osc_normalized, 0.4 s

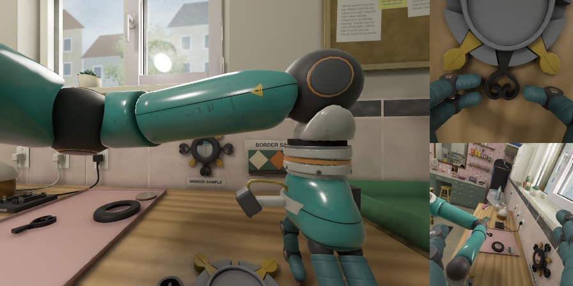R 427 -204 1363, 5 100 -7, 95 -2 32, 126, tips 0 -75 146, 12 74 147, -12 74 147. L 367 -78 863, 3 0 -100, 100 4 3, 45, tips 0 32 131, 12 -30 133, -12 -30 132. Base. Head 6 0. Camera 192 10 1040, 99 11 0, 11 -99 0

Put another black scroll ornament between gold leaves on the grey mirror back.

[0.000, 0.000, 0.000, 0.000, 0.000, 0.000, -1.00, 0.000, 0.000, 0.000, 0.000, 0.000, 0.000, 0.000, 0.000, 0.000, 0.062, 0.197, 0.217, -0.079, -0.150, -0.237, 0.03, 0.000, 0.021, 0.032, 0.000, -0.014, 0.019, 0.000, -0.016, 0.019, 0.000, 0.000, 0.000, 0.000, 0.000]
